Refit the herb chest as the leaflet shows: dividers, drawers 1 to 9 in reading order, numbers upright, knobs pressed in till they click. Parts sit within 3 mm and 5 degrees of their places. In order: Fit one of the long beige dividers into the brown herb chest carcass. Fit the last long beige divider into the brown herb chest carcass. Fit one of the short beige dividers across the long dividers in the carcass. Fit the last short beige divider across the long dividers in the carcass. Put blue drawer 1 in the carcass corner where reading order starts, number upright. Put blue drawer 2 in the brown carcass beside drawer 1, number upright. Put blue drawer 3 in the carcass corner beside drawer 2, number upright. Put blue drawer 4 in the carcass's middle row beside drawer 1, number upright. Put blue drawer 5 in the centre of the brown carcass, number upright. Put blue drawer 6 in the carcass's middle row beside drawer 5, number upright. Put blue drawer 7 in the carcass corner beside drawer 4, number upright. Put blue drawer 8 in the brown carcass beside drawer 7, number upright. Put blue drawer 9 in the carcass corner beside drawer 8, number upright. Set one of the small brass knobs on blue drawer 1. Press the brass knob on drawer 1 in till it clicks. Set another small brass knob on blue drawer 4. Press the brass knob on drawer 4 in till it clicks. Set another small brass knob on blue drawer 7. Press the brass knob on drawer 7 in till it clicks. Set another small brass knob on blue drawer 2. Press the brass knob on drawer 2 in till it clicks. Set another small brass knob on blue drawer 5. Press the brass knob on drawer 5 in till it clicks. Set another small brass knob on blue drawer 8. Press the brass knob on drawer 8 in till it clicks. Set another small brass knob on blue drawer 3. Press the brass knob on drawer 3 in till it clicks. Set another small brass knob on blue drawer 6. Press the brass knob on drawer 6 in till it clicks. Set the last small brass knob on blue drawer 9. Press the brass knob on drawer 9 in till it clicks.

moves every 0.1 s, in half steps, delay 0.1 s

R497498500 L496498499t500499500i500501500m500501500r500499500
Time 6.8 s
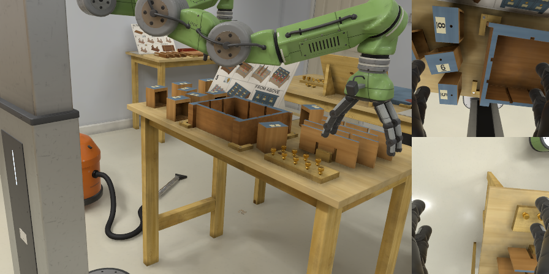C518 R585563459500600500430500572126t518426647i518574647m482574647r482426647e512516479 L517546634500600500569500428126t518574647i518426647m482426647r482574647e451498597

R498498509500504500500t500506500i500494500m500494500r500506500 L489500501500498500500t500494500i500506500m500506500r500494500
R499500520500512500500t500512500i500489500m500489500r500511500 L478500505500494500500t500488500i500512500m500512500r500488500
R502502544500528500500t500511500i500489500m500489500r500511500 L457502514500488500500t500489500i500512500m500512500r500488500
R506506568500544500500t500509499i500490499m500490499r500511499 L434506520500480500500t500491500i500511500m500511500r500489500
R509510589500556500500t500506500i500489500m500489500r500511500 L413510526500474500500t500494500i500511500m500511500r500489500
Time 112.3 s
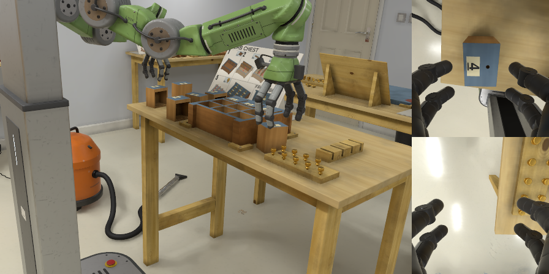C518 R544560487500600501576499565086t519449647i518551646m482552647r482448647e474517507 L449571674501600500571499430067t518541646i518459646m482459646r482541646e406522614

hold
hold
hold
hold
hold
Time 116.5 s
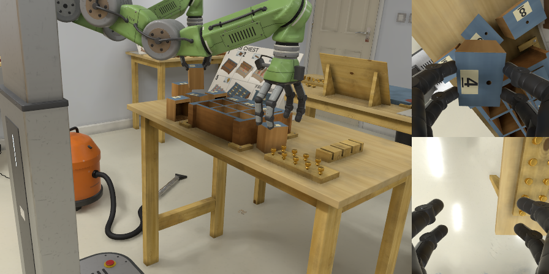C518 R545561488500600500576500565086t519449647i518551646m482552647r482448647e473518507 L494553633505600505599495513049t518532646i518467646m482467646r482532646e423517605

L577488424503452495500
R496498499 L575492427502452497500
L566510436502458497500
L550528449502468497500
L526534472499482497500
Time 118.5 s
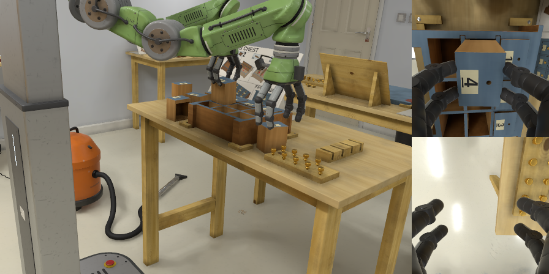C518 R545561488500600500576500565086t519449647i518551646m482552647r482448647e473518507 L518561610503599511580491560049t518532646i518467646m482467646r482532646e442518596

L500508514485500504500
L500510514486500503500
L499504509
L497500505497500501500
hold
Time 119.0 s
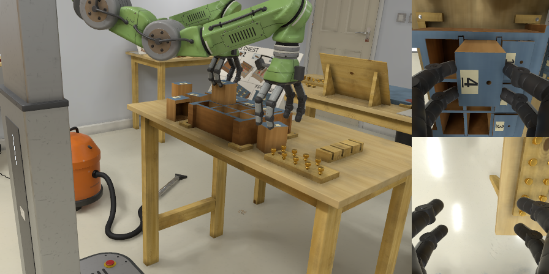C518 R545561488500600500576500565086t519449647i518551646m482552647r482448647e473518507 L519563612500600500580500560049t518532646i518467646m482467646r482532646e444517600

hold
L497508498
L498520499
L497536501
L497546501
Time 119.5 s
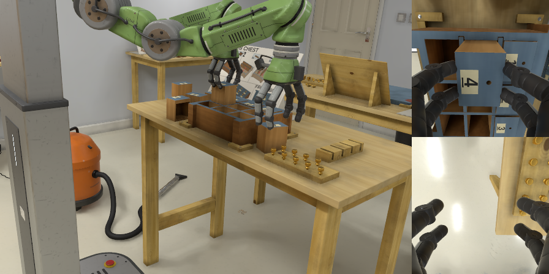C518 R545561488500600500576500565086t519449647i518551646m482552647r482448647e473518507 L519565612500600500580500560049t518532646i518467646m482467646r482532646e444518600

L497546501
L497536501
L496528499
L496518499
L497508501
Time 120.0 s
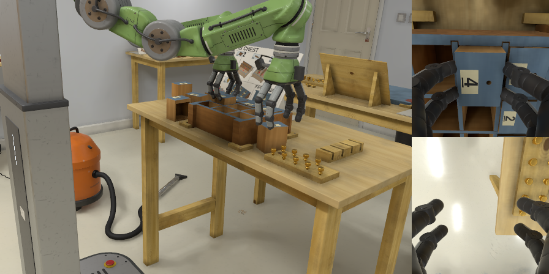C518 R545561488500600500576500565086t519449647i518551646m482552647r482448647e473518507 L519576612500600500580500560049t518532646i518467646m482467646r482532646e443521600

hold
L497498501
hold
R498498503t500503500i500496500m500497500r500503500 Lt500480494i500531490m500531490r500471491
R499498512500498500500t500505500i500494500m500492500r500508500 Lt500493499i500511498m500511498r500490498
R501500527500494500500i500494500m500490500r500510500 Lt500501500i500499500m500499500r500501500
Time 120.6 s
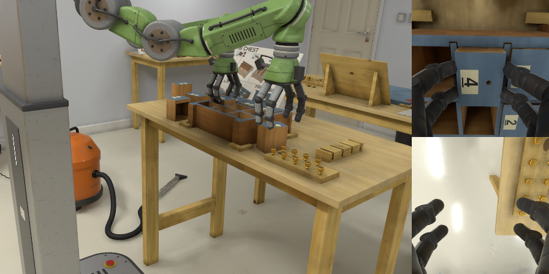C518 R545561488500600500576500565083t519450647i518550646m482551647r482449647e473518507 L519578612500600500580500560050t518532646i518467646m482467646r482532646e443522600

R508504553500490500500i500494500m500495500r500505500 Lt500501500i500499500m500499500r500501500
R511506577500484500500i500495500m500496500r500504500 Lt500501500i500498500m500498500r500501500
R509506595501480498500t500501500 Lt500502500i500498500m500498500r500501500
R505506604501478498500t500503500 Lt500505500i500496500m500496500r500505500
R499506610500476500500t500504500
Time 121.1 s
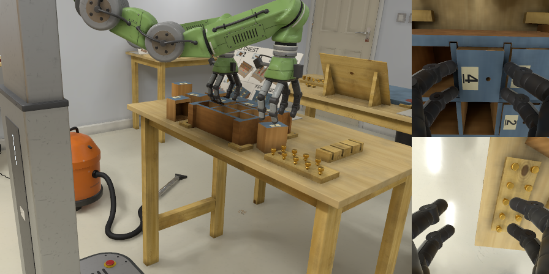C518 R548563506500600500567500574072t519454646i518542646m482542647r482458647e474519511 L519578612500600500580500560056t518535646i518463647m482464647r482535646e443522600

R494506611501474498500t500502500i500495500m500496500r500504500e500498526
R486508608503472499500t500508500i500487499m500487499r500513499 L497488501
R480508607503472499500t500502500i500500501m500501500r500499500 L494474501t500503500i500497500m500497500r500503500
R474508605503472499500i500504500m500503500r500496500 L483456511t500508500i500492500m500492500r500508500
R466506605503470499500 L472446524t500512500i500488500m500488500r500512500
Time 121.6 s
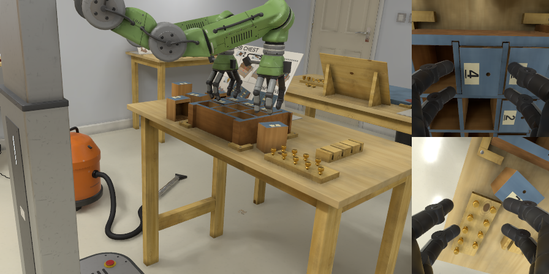C518 R546565536500600500547500588060t519460647i518536647m482537646r482463647e473520518 L519574613500600500580500560065t518541646i518459647m482460647r482540646e442521600

R460506603501470498500i500503500m500503500r500497500 L449460545
R454506602500470500500t500499500 L426482564499498502500r500506500
R449506598502468501500 L415494573
R444506595503468499500 L415494573
R441508593503468499500 L418494573501498503500
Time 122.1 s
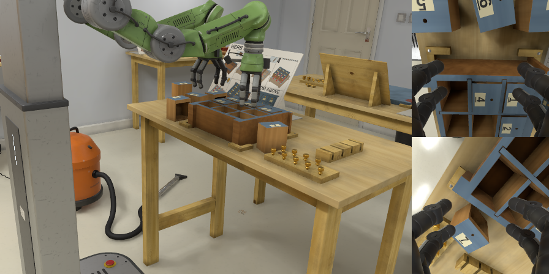C518 R535568563500600499520501598067t519459646i518541647m482541647r482459647e470522525 L503567627501600499579500561087t518551646i518449647m482449647r482551646e432523604

R439508589502468501500 L418494573
R435508587502468501500 L418494573502498501500
R432508585502468501500 L416496572
R429508582502468501500e486496524 L415496573501498503500e476502508
R425508580502468501500e493496514 L415494573e464498515
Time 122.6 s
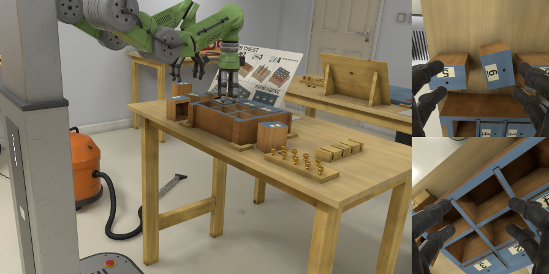C518 R518570586500600499490501600067t519459646i518541647m482541647r482459647e466523531 L481565646501600500578499562087t518551646i518449647m482449647r482551646e418525608

R424506579503468499500 L416494572e465494513
R423506576503468499500 L416494569500498500500
R423508573502468501500 L414494565
R421508572502468501500 L411494561
R421506572502468501500 L411494558501498503500
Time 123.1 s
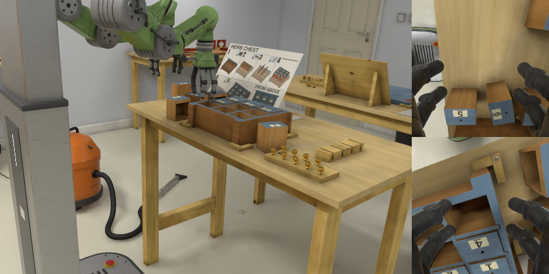C518 R497572607500600500461500592067t519459646i518541647m482541647r482459647e463523539 L459564665501600499578500563087t518551646i518449647m482449647r482551646e409524611

R421506572502468501500 L408494556
R425506566502470501500 L405494552
R434506557502474501500 L404494547502498501500
R452504540502480501500 L403492541
R470502523503488499500 L401492537
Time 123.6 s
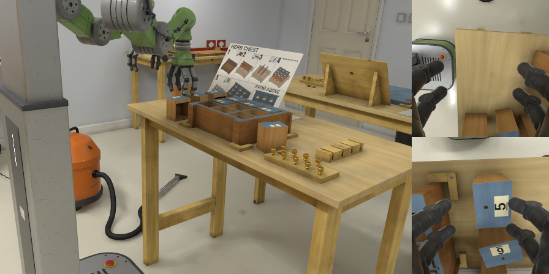C518 R479574624500600499440501580067t519459646i518541647m482541647r482459647e459521550 L437563678501600499577500564087t518551646i518449647m482449647r482551646e401523614

R487500508 L400492532501498503500
L397492528
R502496497502500501500 L397492525
L397494521502498501500
R499498497 L405494516
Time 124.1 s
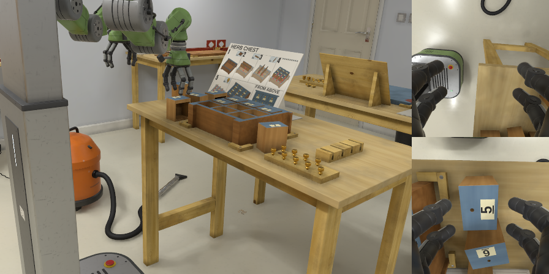C518 R475575627500600500436500576067t519459646i518541647m482541647r482459647e458521552 L407561688501600499576500565087t518551646i518449647m482449647r482551646e394520615

L415494513
L438494507
L463496502
L484498499
L494498498
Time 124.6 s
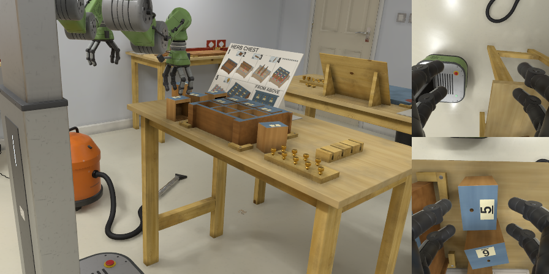C518 R475575628500600500436500576067t519459646i518541647m482541647r482459647e458521552 L390560691501600500575500566087t518551646i518449647m482449647r482551646e389519617

hold
hold
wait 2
L501498496
R501498496 L503496495
hold
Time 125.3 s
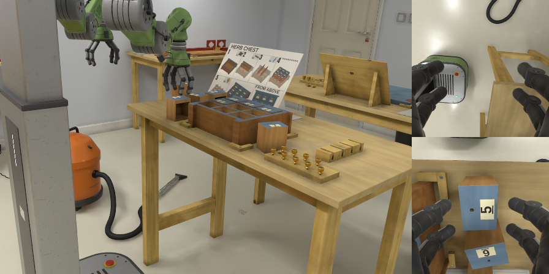C518 R475575628500600500436500576067t519459646i518541647m482541647r482459647e458521552 L390560691500600500575500566087t518551646i518449647m482449647r482551646e389519617

hold
hold
R501508498
R503518499
R504526498
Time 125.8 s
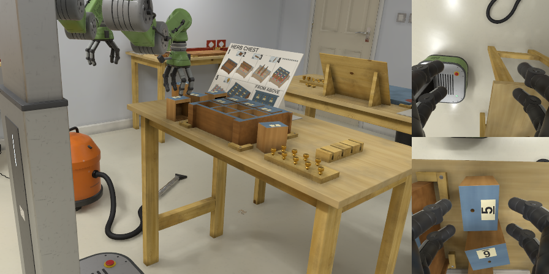C518 R476576627500600500436500576067t519459646i518541647m482541647r482459647e458521552 L390560691500600500575500566087t518551646i518449647m482449647r482551646e389519617

R504532498
R501528498
R499522497500500500500t500503500i500497500m500497500r500503500
Rt500505500i500495500m500495500r500505500
R499502497t500505500i500495500
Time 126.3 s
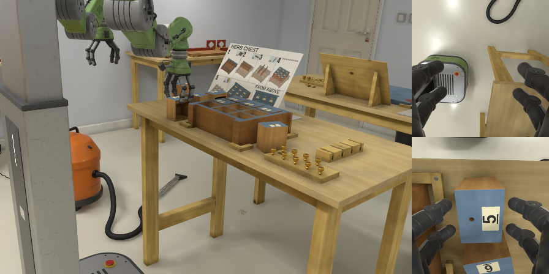C518 R476583627500600500436500576064t519460646i518540647m482540647r482460647e458523552 L390560691500600500575500566087t518551646i518449647m482449647r482551646e389519617

Rt500505500i500495500m500495500r500505500
Rt500505500i500495500m500495500r500505500
Rt500505500i500495500m500495500r500505500
Rt499500500i500499500m500499500r500505500
Rt500505499i500492499m500492499r500508499
Rt500516496i500476494m500476494r500523494
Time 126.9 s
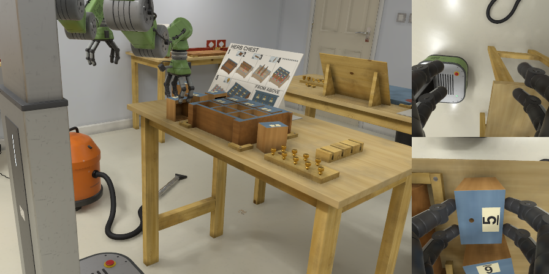C518 R476583628500600500436500576053t518466647i518535647m482535647r482466647e458523552 L390560691500600500575500566087t518551646i518449647m482449647r482551646e389519617

Rt500527491i500462486m500462486r500536486
R499496497t500529490i500460484m500460484r500540484
R499484497r500539485
R499468497
R499442497t500527491
R502418494500498500500
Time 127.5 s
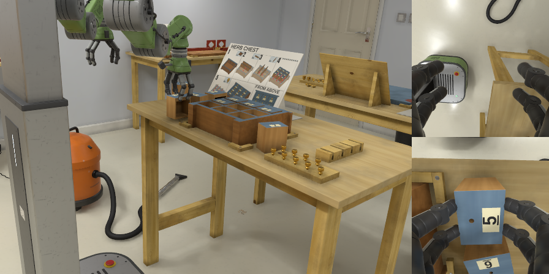C518 R476580628500600500436500576049t518468646i518533646m482533646r482468646e458523552 L390560691500600500575500566087t518551646i518449647m482449647r482551646e389519617

R514402490500488500500
R530404479497476501500
R558430464496454499500
R581458450494434498500
R594480442492424497500
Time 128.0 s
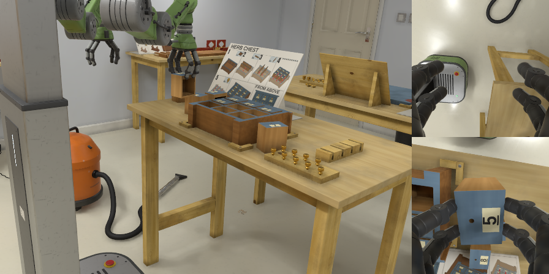C518 R483558624500600500422500563049t518468646i518533646m482533646r482468646e461513552 L390560691500600500575500566087t518551646i518449647m482449647r482551646e389518617

R596490439493420496500
R597496437494420494500
R596494439494420494500
R596494439494420494500
R596494439497422493500
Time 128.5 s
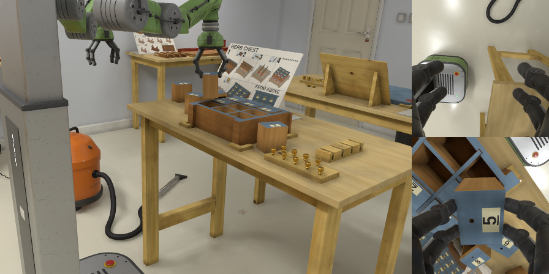C518 R508555609505600497400505496049t518468646i518533646m482533646r482468646e467508545 L390560691500600500575500566087t518551646i518449647m482449647r482551646e389519617

R589500442498426492500
R576504450500436493500
R548514467499460494500
R520522484499484497500
R503516495
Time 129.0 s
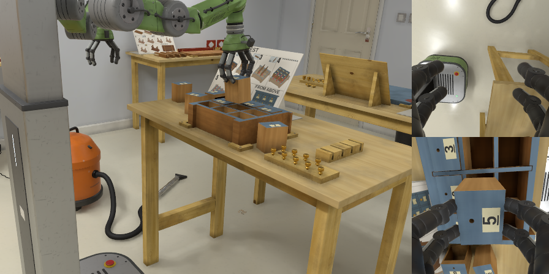C518 R529556596511599501420509441049t518468646i518533646m482533646r482468646e472507539 L390560691500600500575500566087t518551646i518449647m482449647r482551646e389519617

R499504497
hold
hold
R498504496500498500500
R498508496
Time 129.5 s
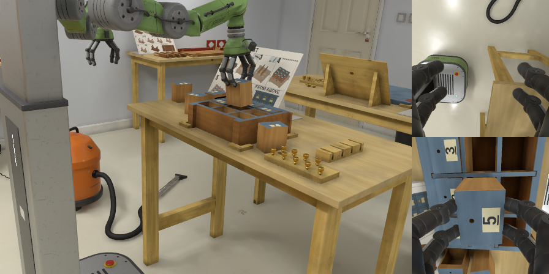C518 R530559596511599501421509440049t518468646i518533646m482533646r482468646e472508538 L390560691500600500575500566087t518551646i518449647m482449647r482551646e389519617

R498510499500500500500
R498508499
R497504498
R494502498
R499504497500500507500
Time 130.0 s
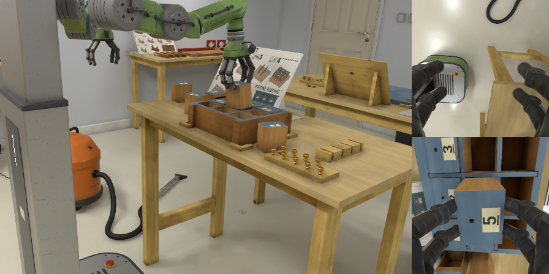C518 R529561596511599500421509439049t518468646i518533646m482533646r482468646e471509538 L390560691500600500575500566087t518551646i518449647m482449647r482551646e389519617

R509508497500500514500
R514510497501500517500
R514510497500500514500
R507506497
hold
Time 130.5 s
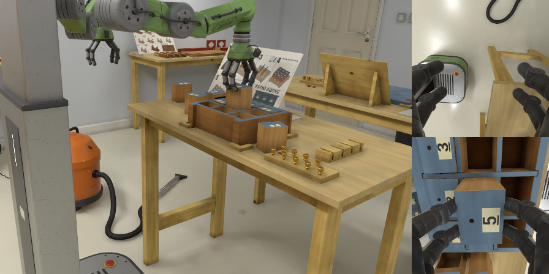C518 R531563596501600500421501439049t518468646i518533646m482533646r482468646e476507541 L390560691500600500575500566087t518551646i518449647m482449647r482551646e389519617

hold
hold
R499506497
R501518498
R501536498
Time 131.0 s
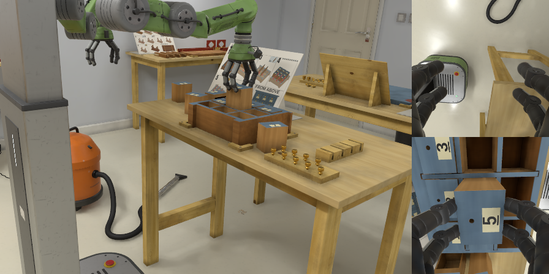C518 R531564596500600500421500439049t518468646i518533646m482533646r482468646e477508541 L390560691500600500575500566087t518551646i518449647m482449647r482551646e389519617

R501546498
R498544496
R498536496
R498526496
R499518497
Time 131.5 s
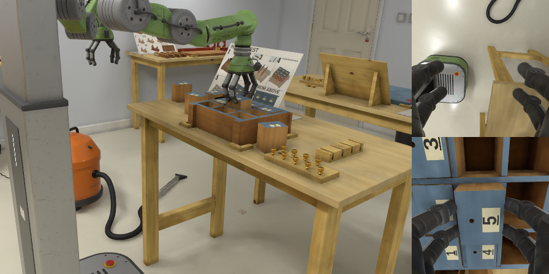C518 R532574596500600500421500439049t518468646i518533646m482533646r482468646e477512541 L390560691500600500575500566087t518551646i518449647m482449647r482551646e389519617

R499508497
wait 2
Rt500521494i499469490m499469490r499530490
Rt500507499i500489498m500489498r500511498
Rt500499500i500501500m500501500r500499500
Rt500499500i500501500m500501500r500499500
R499500497t500499500i500501500m500501500r500499500
Rt500498500i500502500m500501500r500498500
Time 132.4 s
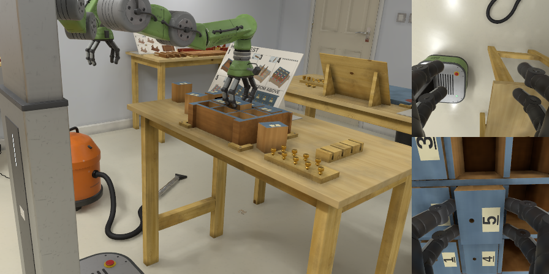C518 R531577596500600500421500439053t518466646i518535647m482535646r482466646e477513541 L390560691500600500575500566087t518551646i518449647m482449647r482551646e389519617

Rt500496500i500504500m500504500r500495500
Rt500495500i500505500m500504500r500495500
Rt500497500i500503500
Rr500499500
R499496497
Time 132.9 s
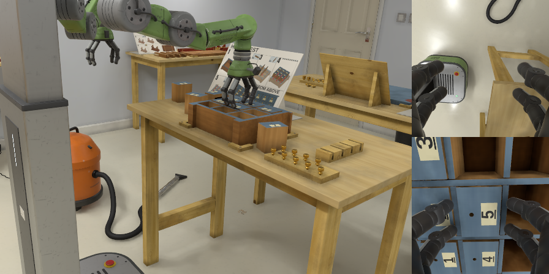C518 R531578596500600500421500439062t518461646i518539647m482539646r482461646e477513541 L390560691500600500575500566087t518551646i518449647m482449647r482551646e389519617

R499488497
R497478501500502500500t500497500i500503500m500503500r500497500
R483472518500514500500t500491500i500508500m500509500r500492500
R469474539500530500500t500488500i500512500m500512500r500488500
R453486560502546501500
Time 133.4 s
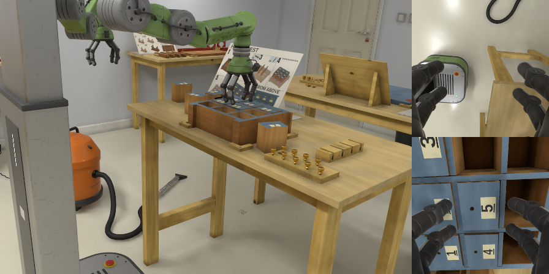C518 R530574597500600500418501442068t518457646i518542647m482542647r482458646e476512541 L390560691500600500575500566087t518551646i518449647m482449647r482551646e389519617

R440498576502556501500
R434504581499562502500i500502500
R436504582500562500500
R437504581502562501500
R437504581502562501500
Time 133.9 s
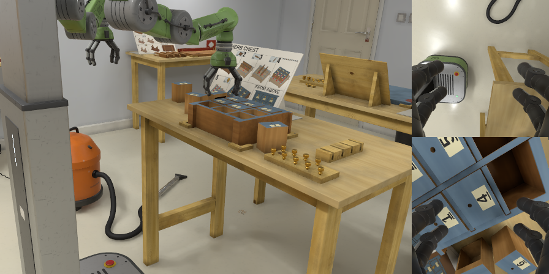C518 R515573617500600499401500489087t518448646i518551647m482551646r482449646e474513552 L390560691500600500575500566087t518551646i518449647m482449647r482551646e389519617

R437502581502562501500
R436502578503562499500
R441502574503556499500
R448502564503550499500
R463502545502536501500
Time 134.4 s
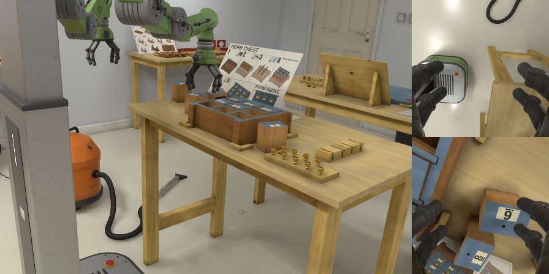C518 R500574637500600499408501539087t518448646i518551647m482551646r482449646e470510567 L390560691500600500575500566087t518551646i518449647m482449647r482551646e389519617

R478502526502522501500
R492498509
R498498499503502499500
hold
R499498497
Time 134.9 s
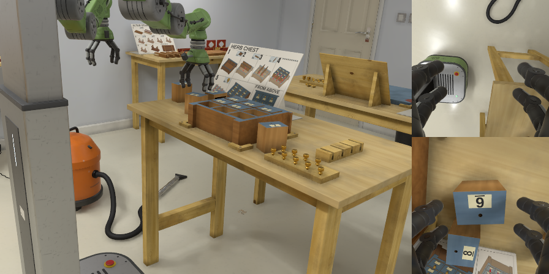C518 R493575646500600500420500560087t518448646i518551647m482551646r482449646e469508573 L390560691500600500575500566087t518551646i518449647m482449647r482551646e389519616

hold
R499506497
R501516498
R501526498502500501500
R501530498
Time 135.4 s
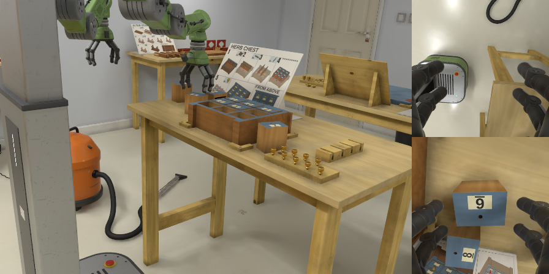C518 R493576646500600500420500560087t518448646i518551647m482551646r482449646e469509573 L390560691500600500575500566087t518551646i518449647m482449647r482551646e389519617

R501528496
R499520497
R499510497
hold
hold
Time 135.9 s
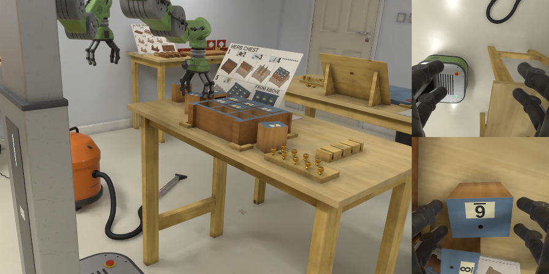C518 R493583646500600500420500560087t518448646i518551647m482551646r482449646e469510573 L390560691500600500575500566087t518551646i518449647m482449647r482551646e389519617

Rt500505500i500497500m500497500r500503500
Rt500507500i500495500m500495500r500506500
Rm500495500
Rt500502500i500495500m500495500r500506500
Ri500495500m500495500r500505500
Rt500501500i500495500m500495500r500505500
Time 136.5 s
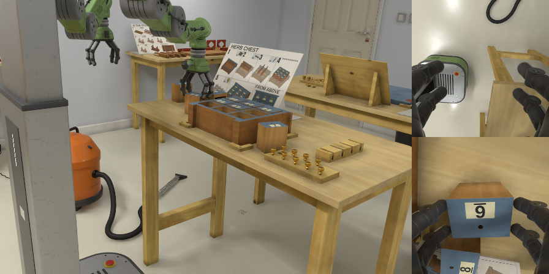C518 R493583646500600501420499560075t518454646i518546647m482546646r482455646e469510573 L390560691500600500575500566087t518551646i518449647m482449647r482551646e389519617

Rt500502500i500495500m500499500r500501500
Rt500504500i500501500
Rt500505500i500493500m500492500r500508500
Rt500516499i500476497m500475497r500525497
Rt500526495i500460490m500460490r500539490
Rt500530494i500457488m500457488r500543488
R499496497
R499484497t500529494
R499470497
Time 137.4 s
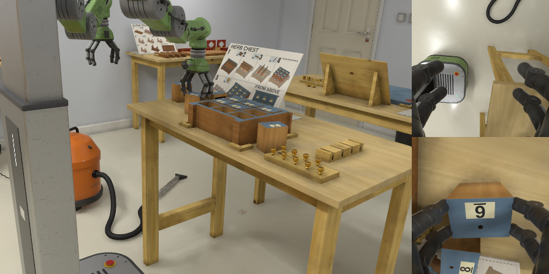C518 R493583646500600500420499560069t518457646i518543647m482543646r482457646e469510573 L390560691500600500575500566087t518551646i518449647m482449647r482551646e389519617

R501444496
R500420493
R507404486500502500500
R517404471498504499500
R536428445499506497500
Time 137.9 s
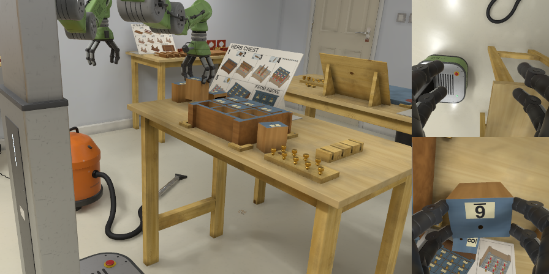C518 R494564645500600501420499560069t518457646i518543647m482543646r482458646e469507571 L390560691500600500575500566087t518551646i518449647m482449647r482551646e389518617

R554458423499508497500
R562480409499510497500
R566490407498510496500
R565496406498512496500
R564498408498512496500
